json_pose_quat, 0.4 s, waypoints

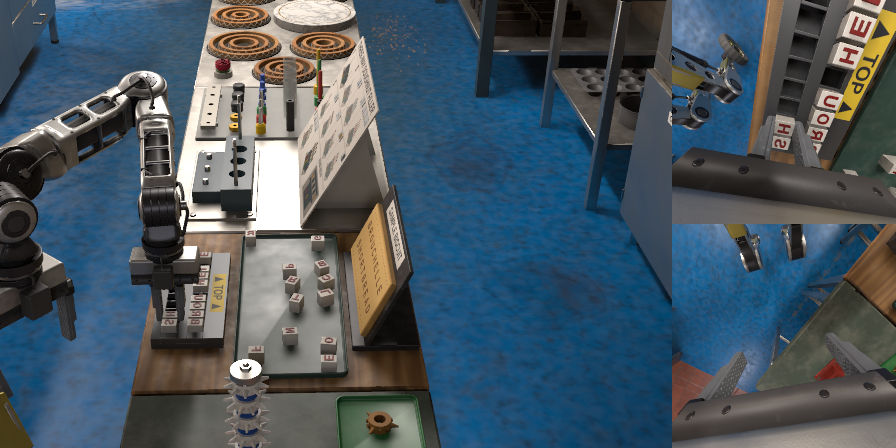R 403 -3 230, 0 0 -100, 0 100 0, 110. L 273 347 39, 1 1 -100, 76 66 1, 25. Base. Camera 1329 -547 1020, -53 68 -51, 78 62 2
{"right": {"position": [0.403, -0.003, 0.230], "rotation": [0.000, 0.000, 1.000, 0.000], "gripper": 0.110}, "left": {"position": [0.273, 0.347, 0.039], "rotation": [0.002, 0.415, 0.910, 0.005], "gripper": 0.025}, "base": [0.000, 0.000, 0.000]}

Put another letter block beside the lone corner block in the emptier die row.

{"right": {"position": [0.404, -0.002, 0.230]}, "left": {"position": [0.273, 0.347, 0.048], "rotation": [0.003, 0.415, 0.910, 0.004], "gripper": 0.040}}
